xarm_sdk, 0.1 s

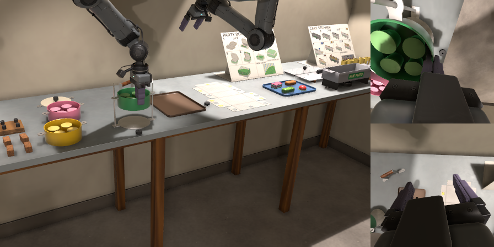R 490 -246 1138, 56 0 -83, 0 -100 0, 94. L 239 274 924, 0 0 -100, -97 25 0, 6. Base. Camera -898 1161 1469, 64 -65 -41, -70 -71 4
right.set_servo_cartesian([490.4, -246.2, 1138.0, 180.0, -34.2, 0.1])
right.set_gripper_position(850)
left.set_servo_cartesian([239.1, 274.1, 923.6, 180.0, -0.2, -104.5])
left.set_gripper_position(58)
base.move(0.0, 0.0, 0.0)

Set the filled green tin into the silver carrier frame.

right.set_servo_cartesian([490.5, -246.1, 1138.0, 180.0, -34.2, 0.1])
left.set_servo_cartesian([239.0, 274.1, 894.6, 180.5, -0.1, -104.4])
left.set_gripper_position(2)
base.move(0.0, -0.1, 0.0)
